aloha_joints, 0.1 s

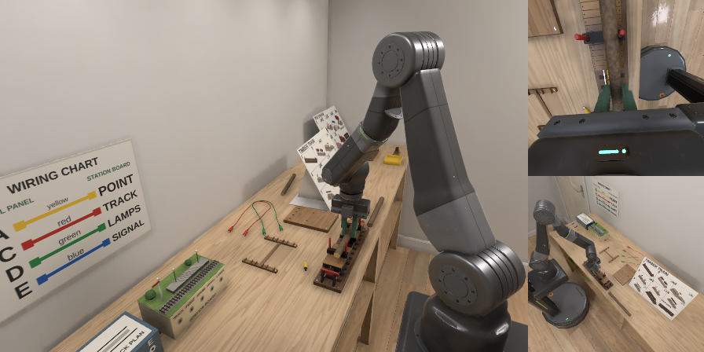R joints 31 34 105 0 41 59, 369 -263 94, 0 0 -100, -100 -1 0, 20. Torso joints 479. Base. Camera 149 589 651, 49 -79 -38, -86 -51 -6
[0.541, 0.599, 1.831, -0.003, 0.709, 1.025, 0.18, 0.479, 0.000, 0.000, 0.000]

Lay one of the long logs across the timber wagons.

[0.541, 0.605, 1.833, -0.003, 0.701, 1.024, 0.00, 0.479, 0.000, 0.000, -0.001]
